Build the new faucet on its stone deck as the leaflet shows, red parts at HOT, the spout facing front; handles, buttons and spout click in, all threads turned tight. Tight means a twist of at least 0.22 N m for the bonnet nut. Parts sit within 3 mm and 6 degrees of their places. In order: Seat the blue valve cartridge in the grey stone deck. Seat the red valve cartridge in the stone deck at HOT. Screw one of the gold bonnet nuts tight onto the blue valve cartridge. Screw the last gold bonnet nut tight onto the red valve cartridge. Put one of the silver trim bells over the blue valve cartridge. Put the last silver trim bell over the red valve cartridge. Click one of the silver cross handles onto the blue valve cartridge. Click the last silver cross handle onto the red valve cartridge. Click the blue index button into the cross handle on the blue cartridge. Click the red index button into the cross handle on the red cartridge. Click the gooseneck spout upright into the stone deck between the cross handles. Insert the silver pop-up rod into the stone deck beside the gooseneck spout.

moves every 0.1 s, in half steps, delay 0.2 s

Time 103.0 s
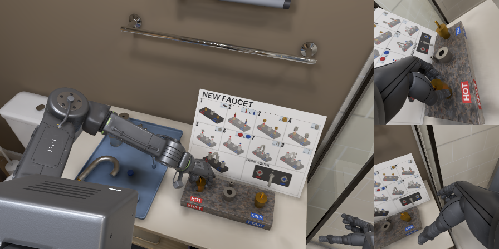C546 R586654316448565555581518556081t513490603i518589604m503590605r489590602l476588586e581641207 L513700373500600500402500478023t520479604i520445605m505441605r491464547l482465542e425620376

Lt488465483i498511497
hold
hold
Lt493469486i498508497m500518493
Lt495487497i499503499m501508498
Lt500501500i500499500m500499500
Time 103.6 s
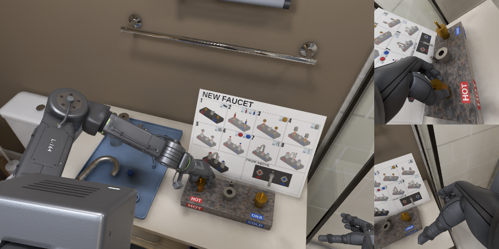C546 R586654317448565555581518556081t513490603i518589604m503590605r489590602l476588586e581641207 L513700373501600500402500478022t519478604i521447604m505441605r491464547l482465542e425620376

Li500499500
L497500503t498501500i500499500m500498500
Lt497501500i500498500m500498500
Lt497504500i500496500m500496500
Lt493510500i500487500m500490500r500500501l500501501
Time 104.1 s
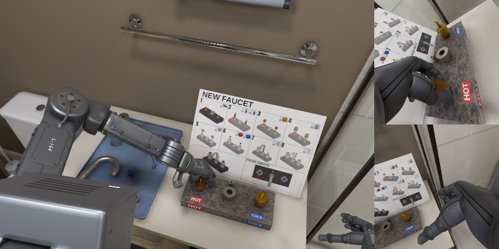C546 R586654317448565555581518556081t513490603i518589604m503590605r489590602l476588586e581641207 L513700373500600500402500478027t522482604i522444605m505439605r491464547l482465542e425620376

Lt491513500i500483500m500490500r500502505l500502504
Lt492510500i498489501m500494500r500501504l500501503
Lt497503500i498496500m500499500r501502504l501501505
Lt499499500r500501504
Lr500501504l501501503
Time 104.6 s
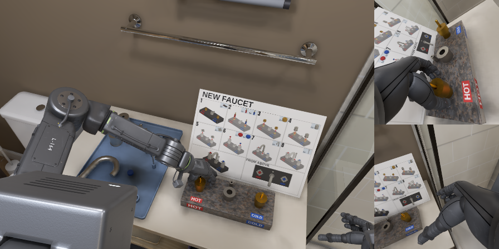C546 R586654317448565555581518556081t513490603i518589604m503590605r489590602l476588586e581641207 L513700374500600500402500478053t513494604i521428605m505429605r491466551l481466546e425620376

Lt500498500r500499503
Lr500500501l500500501
Lr500500501l500500501
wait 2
L494498504t500495500i500505500m500504500
L494496508t500494500i500506500m500505500
L493496510m500505500
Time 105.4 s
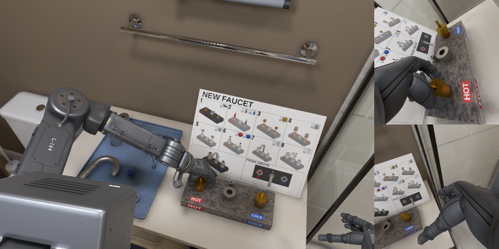C546 R586654317448565555581518556081t513490603i518589604m503590605r489590602l476588586e581641207 L513700373500600500402500478050t512492604i520429605m505429605r492467556l482467550e425620376

L495498506500502500500t500496500i500505500m500505500
Lt500496500i500505500m500505500
L495498502m500505500
Lt500501500i500504500m500505500
L497498503502502501500i500499500m500505500
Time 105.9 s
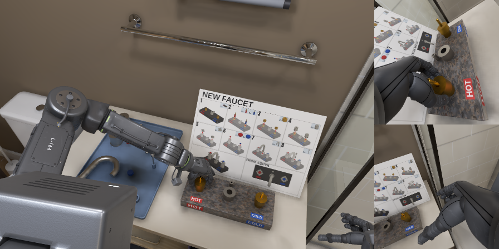C546 R586654317448565555581518556081t513490603i518589604m503590605r489590602l476588586e581641207 L513700375500600500402500479035t513486604i520438605m505437605r492467556l482467550e424619376

L496498500502514501500t500499500m500501500e504498500
L496498500502528501500t501483497i499507499m500507497r500500499l500500499e504496500
L496498498500538500500t503469490i498515496m500513494r500500497l501500498e500500500
L496498498500540500500t503467488i498518496m500516493
L499498497500542500500t501475492i499515496m500513495l501500498
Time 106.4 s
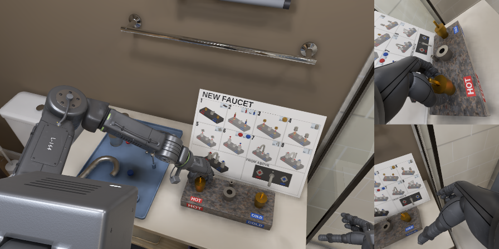C546 R586654317448565555581518556081t513490603i518589604m503590605r489590602l476588586e581641207 L512699376499600501401499488030t513482604i520438605m505441605r492467555l482467549e424618376

L499498497500542500500t500472490i499518495m500515494r500500498l501500498
L498498495500544500500t500468487i499520494m500516493r500500498
L496498494499542497500t499464484i498522494m500516493r500500498l500500498
L496498494499532497500t497464484r500500498l500500498
Lr500500498
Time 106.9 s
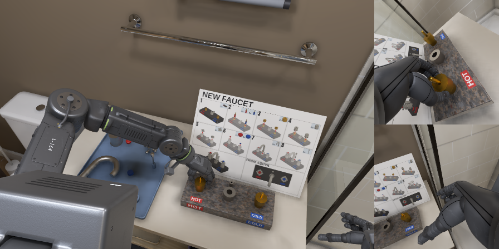C546 R586654317448565554581518556081t513490603i518589604m503590605r489590602l476588586e581641207 L512700376499600501401499517028t518481604i519438605m505443604r492467552l483467546e424621376

Lt494465484i499523493r500500498l500499498
hold
Lt493466485r500499498
hold
L497498497500500500500t492466484l500499499
hold
Lt491465484i500523493r499499499
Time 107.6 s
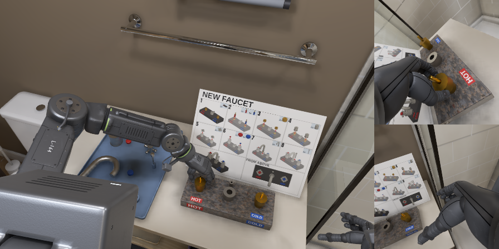C546 R586654317448566554581518556081t513490603i518589604m503590605r489590602l476588586e581641206 L512700376501600500403501526027t519480604i518437605m504443605r492466548l482466544e423625376

hold
L497498497500500500500t494467485r500499500l500499500
Lt508475490i497527491m499517493r500499500
Lt512486495i496524493m499514495
Lt511488495
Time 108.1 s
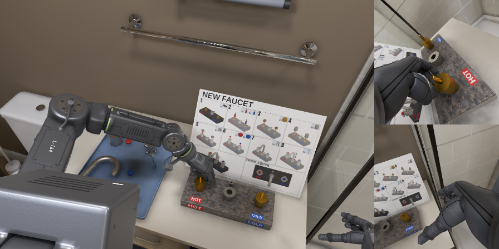C546 R586654317448565554581518556081t513490603i518589604m503590605r489590602l476588586e581641206 L514700377501600500403501525000t503457595i521441605m505451601r491465547l482465543e423625376

Lt512486491i496524491m501514494
Lt513484489i497525490
Lm502515493
Lt512485489
L483502490499504502500t509490493i493522492m498511495
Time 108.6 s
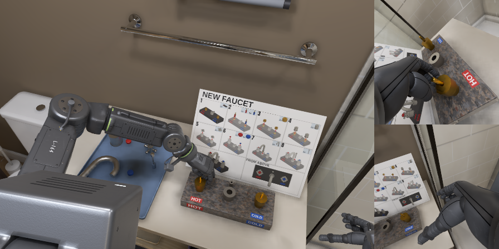C546 R586654317448565555581518556081t513490603i518589604m503590605r489590602l476588586e581641206 L514699377502600500403501525000t504455596i521444606m504452604r492465547l482465543e423625376

L481500485498506504500t506513505i494505499m498495502r500501502l500500502
L480500482500508504500t505538508i496483501m499472504r500501506l501503504
Lt505548507i499473499m500463503r500501507l501502506
Lt509552505i501472497m500468500
Lt512555502i498484498m500485498r500500503l500500503
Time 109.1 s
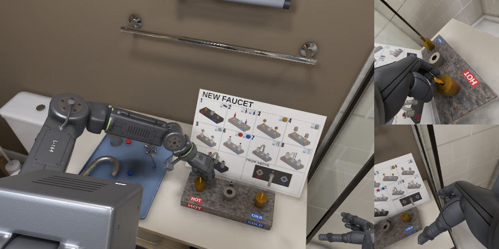C546 R586654317448565554581518556081t513490603i518589604m503590605r489590602l476588586e581641206 L514699377501600500403501526004t503459597i521440607m505445607r492465549l482465545e423625376

Lt510526497i498496499m500496498
Lt503503500
Lt500492502
L499496497
Lt499495501m500501499
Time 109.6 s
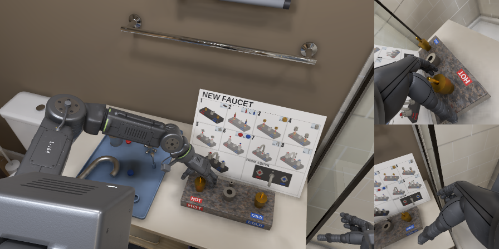C546 R585654317448565554581518556081t513490603i518589604m503590605r489590602l476588586e581641207 L512699376500600501404500528081t515515602i520416605m505415606r492466555l482467550e423625376

hold
L498482499
L498454499t500499501
L488426508503498499500
L464410521505494498500e455450493
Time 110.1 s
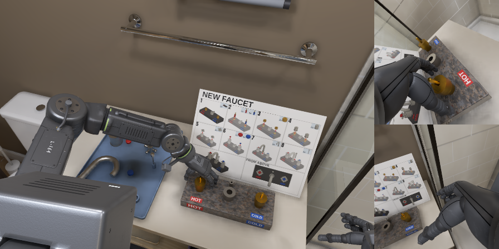C546 R585654317448565555581518556081t513490603i518589604m503590605r489590602l476588586e581641207 L512699375500600501404500528077t513506604i520416605m505416605r492466555l482467550e423625376

L436412539509490500500e433454487
L414428553509488500500e416466482
L399448564511488500500e403486476
L391464571512488499500e405496472
L387474574512488499500
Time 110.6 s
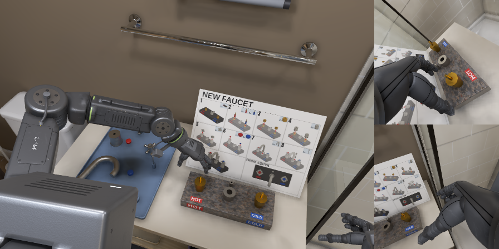C546 R586654317448565555581518556081t513490603i518589604m503590605r489590602l476588586e581641207 L505683381500600505403499523077t513505605i520416605m505416605r492466555l482467550e412616374

L387480574512488499500
L387486574511488500500
L387492574513488501500
L387498574513488501500
L387502574513488499500
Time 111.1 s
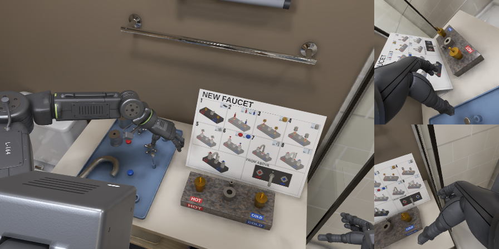C546 R585654317448565555581518556081t513490603i518589604m503590605r489590602l476588586e581641207 L482677397501599513401499515077t513505605i520416605m505416605r492466555l482467550e393617368

L387508574513488499500e453512468
L389512575513488499500
L390518573511488500500
L391524571511486500500
L391532571513486501500
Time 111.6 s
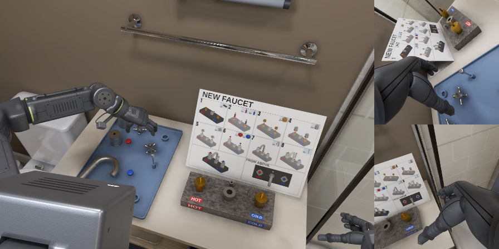C546 R585654317448565555581518556081t513490603i518589604m503590605r489590602l476588586e581641207 L459678413500598521400499506077t513505605i520416605m505416605r492466555l482467550e381621361

L394542569513488499500
L403556564513488499500
L418574555513488499500
L438582540511490500500
L463580523508492501500
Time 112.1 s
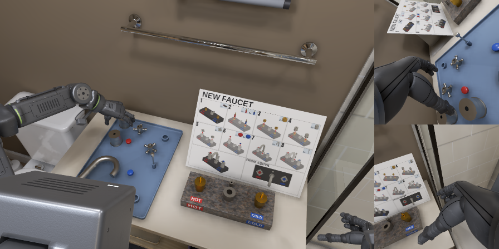C546 R585654317448565555581518556081t513490603i518589604m503590605r489590602l476588586e581641207 L438685429499596529400500497077t513505605i520416605m505416605r492466555l482467550e376625358

L483562508
L496536500
hold
hold
hold
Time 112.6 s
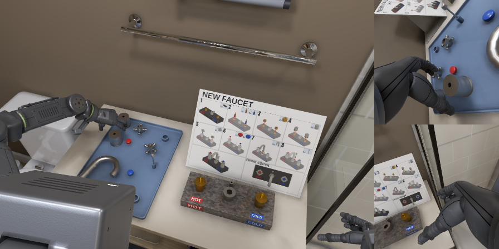C546 R585654317448566555581518556081t513490603i518589604m503590605r489590602l476588586e581641207 L430700435497594534400500492077t513505605i520416605m505416605r492466555l482467550e378629359

hold
hold
L501498498
L503496497
Le503492503
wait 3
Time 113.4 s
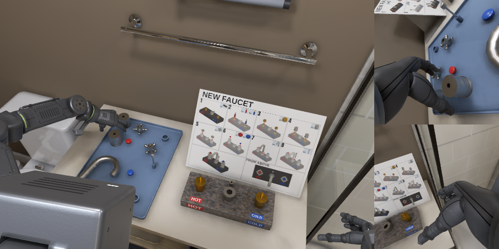C546 R585654317448566555581518556081t513490603i518589604m503590605r489590602l476588586e581641207 L430700435497594534400500492077t513505605i520416605m505416605r492466555l482467550e379628359

hold
L500514496501500498500t500498500i500503500m500503500
L500530491t500492500i500509500m500508500
L500538491t500496500i500501500m500501500
L499534493t500493501i500503501m500503500r500500499
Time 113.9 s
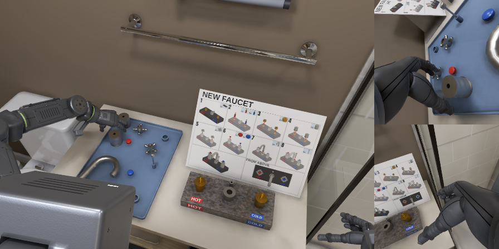C546 R585654317448566555581518556081t513490603i518589604m503590605r489590602l476588586e581641207 L430701434497594534400500492074t513504605i520418605m505418605r492466555l482467550e379628359

L500524496t499499500i500504500m500504500r500501500
L501516498t499498500i500504500m500505500
Lt500500499i500502499m500505500r500500501
Lt500499499i500502500
L499500497t500498500
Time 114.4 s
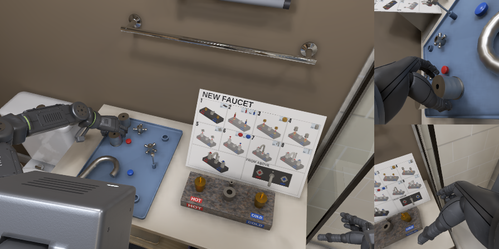C546 R585654317448566555581518556081t513490603i518589604m503590605r489590602l476588586e581641207 L430707434498594534400500492060t512498605i520425606m505424605r492467555l482467550e380630360

Lt500497500i500503500m500502500
Lt500489500i500506500m500506499r500500498l500500499
Lt500498500i500501500m500501500r500500499l500500501
Li500501500m500501500r500500501
Lt500498500i500505500m500505501r500500501l500500501
Li500505500m500505500
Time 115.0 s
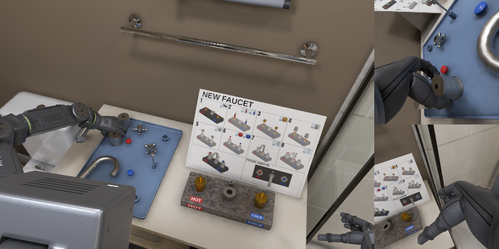C546 R585654317448566555581518556081t513490603i518589604m503590605r489590602l476588586e581641207 L430707434498594534400500492048t513490605i520430605m505430605r492466554l482467549e380631360

Li500505500m500505500
Lt500496500i500505500m500505500
Lt500501500i500502500m500502500
Lt500493499i500503499m500503499r500500499l500500499
Lt501486498i499505499m500505498r500500497l500500498
Lt501480497i499507499m500507498l501500498
Li499508499m500508498l501500498
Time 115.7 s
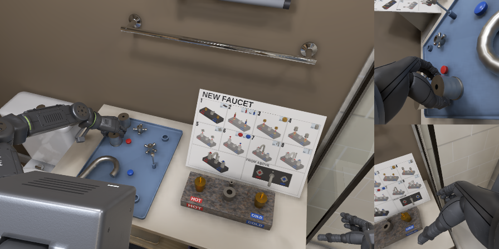C546 R585654317448566555581518556081t513490603i518589604m503590605r489590602l476588586e581641207 L430707434498594534400500492043t513490605i520435605m505435605r492466555l482467550e380631360

L502480496t501481497i499510499m500510498r500500498l501499498
L504450495502504501500r500500498
L513418491502508501500r500500498l500500498
L529392480500514500500
L550386468500518500500r500500498l500500498
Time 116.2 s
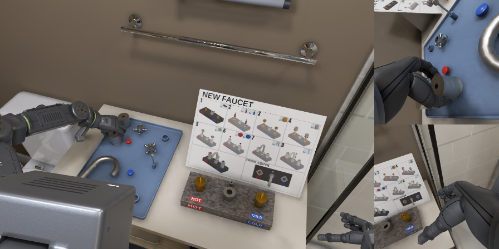C546 R585654317448566554581518556081t513490603i518589604m503590605r489590602l476588586e581641207 L431705434498594534400500492040t513488605i520435605m505436605r492466552l483466547e379630360

L570390457500520500500
L587404449500520500500
Re500502500 L601418442500520500500r500499498l500499498e509476509
L608432437500520500500e519476515
L613442435500520500500e526474520
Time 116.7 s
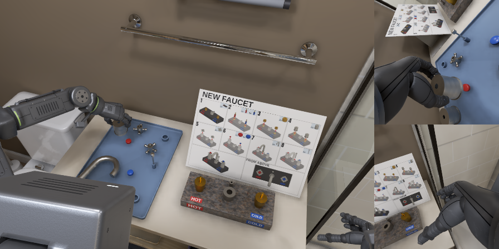C546 R585654317448566554581518556081t513490603i518589604m503590605r489590602l476588586e581641207 L441684427501594535400500504040t513488605i520435605m505436605r492466549l482466545e376625357

L616452434498520499500e534478526
L618460433499520497500r499499499e541476530
L619466431499520497500
L620472429501520498500
L622476430500520500500
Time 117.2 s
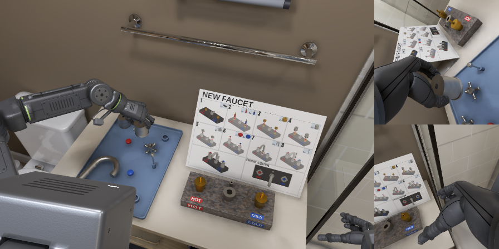C546 R585654317448566555581518556081t513490603i518589604m503590605r489590602l476588586e581641207 L464672414506594534402500518040t513488605i520435605m505436605r492465547l482465543e381620361

L622480430500520500500
L622484430500520500500e586472539
L622486430499520497500e594470536
L622490430501520498500
L622494430501520498500
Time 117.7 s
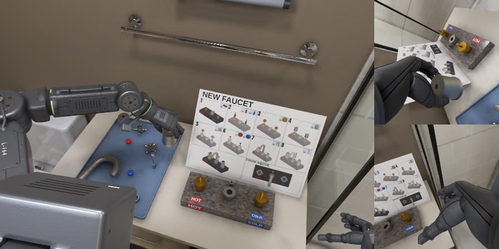C546 R585654317448566555581518556081t513490603i518589604m503590605r489590602l476588586e581642207 L490667400511594533405500532040t513488605i520435605m505436605r491465547l482465543e395615369

L622498430500520500500
L622500430498520499500e614490519
L622502430498520499500e620494512
L622506430501520498500e623498505
L621510432501520498500e622506498
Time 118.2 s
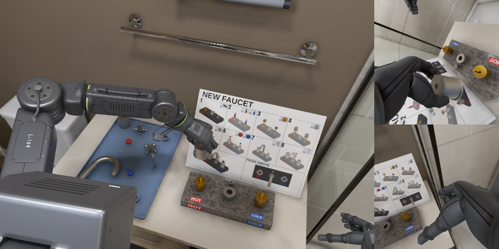C546 R586654317448566555581518556081t513490603i518589604m503590605r489590602l476588586e581641207 L515666385515594531411499545040t513488605i520435605m505436605r491465547l482465543e417610374

L621512432501520498500
L618518433501520498500
L618522433501520498500
L609536438501518498500e618544472
L598552443501518498500e607550467
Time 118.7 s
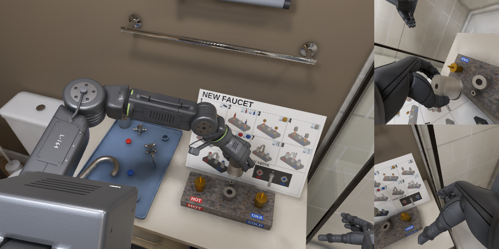C546 R586654317448565555581518556081t513490603i518589604m503590605r489590602l476588586e581641207 L541669371519594528418499558040t513488605i520435605m505436605r491465547l482465543e442611373

L572566458501514498500e581554471
L541572477e553556480
L514560493e524546491
L500538500e507528499
Le503512499
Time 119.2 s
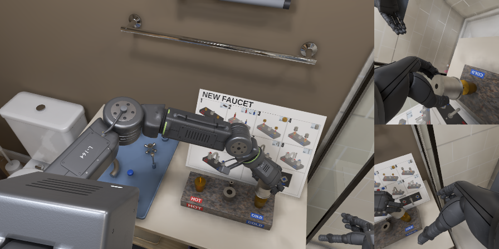C546 R586654317448565555581518556081t513490603i518589604m503590605r489590602l476588586e581641207 L560680359522594526425499567040t513488605i520435605m505436605r491465547l482465543e462621367

hold
hold
hold
L496498500
hold
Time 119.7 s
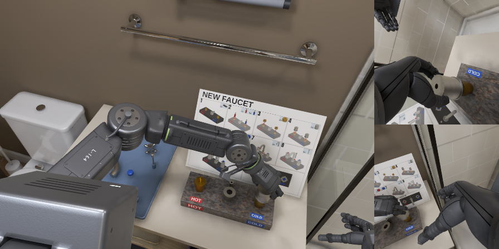C546 R586654317448565555581518556081t513490603i518589604m503590605r489590602l476588586e581641207 L561685359523594526426500567040t513488605i520435605m505436605r491465547l482465543e463624367

L493498501
L493498501
L493498501
hold
hold
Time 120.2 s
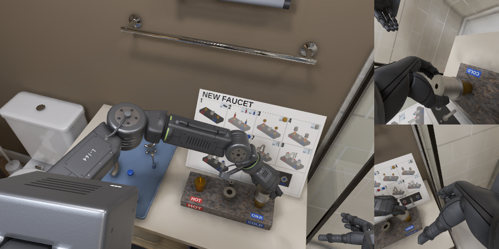C546 R586654317448565555581518556081t513490603i518589604m503590605r489590602l476588586e581641207 L560685360523594526426500567040t513488605i520435605m505436605r491465547l482465543e462624367

hold
L496498500498500499500
L498498499495500502500
L498498499491500505500
L499502497491500505500
L496506498
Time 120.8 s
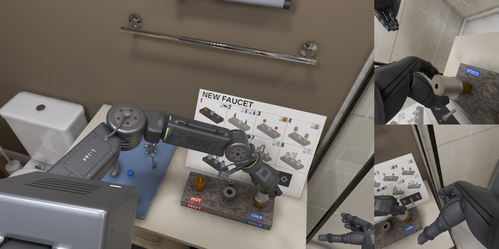C546 R586654317448565555581518556081t513490603i518589604m503590605r489590602l476588586e581641207 L560685360522594525426500567040t513488605i520435605m505436605r491465547l482465543e462625367

L496512498
L496512498
L496512498
L498512499
L498514499
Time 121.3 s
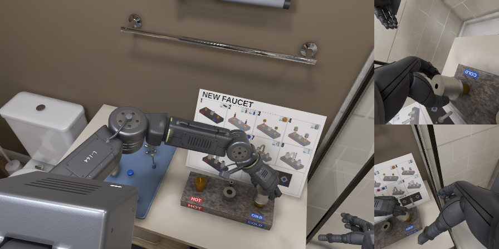C546 R586654317448565555581518556081t513490603i518589604m503590605r489590602l476588586e581641207 L560687360521595522426501567040t513488605i520435605m505436605r491465547l482465543e463627367

L498514499
L496514498
L496512498
L496512498
L496512498
